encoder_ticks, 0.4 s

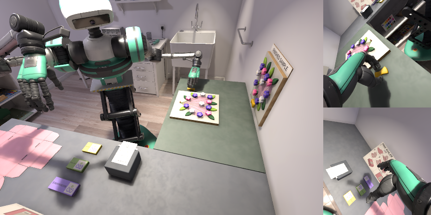R joints 109 40 -72 107 -106 98 -117, 487 -96 390, 0 0 -100, 100 0 0, 96, tips 15 -12 123, 21 106 124, 4 106 125, -13 107 122, -28 104 102. L joints -49 18 78 99 94 -98 -92, 35 564 39, 1 -1 -100, -81 58 -1, 26, tips 15 -26 124, 23 -68 125, 6 -67 125, -10 -40 66, -21 -39 60. Torso joints 282. Base. Camera 961 198 667, -75 10 -65, 19 98 -7
3290,2507,1232,3265,847,3162,715,96,15,-12,123,21,106,124,4,106,125,-13,107,122,-28,104,102,1488,2254,2932,3169,3119,931,1000,26,15,-26,124,23,-68,125,6,-67,125,-10,-40,66,-21,-39,60,282,0,0,2048

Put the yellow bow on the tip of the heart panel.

3290,2506,1232,3265,847,3162,715,96,15,-12,123,21,106,124,4,106,125,-13,107,122,-28,104,102,1490,2254,2928,3167,3115,934,998,26,15,-26,124,23,-68,125,6,-67,126,-10,-40,66,-21,-39,60,282,0,0,2048
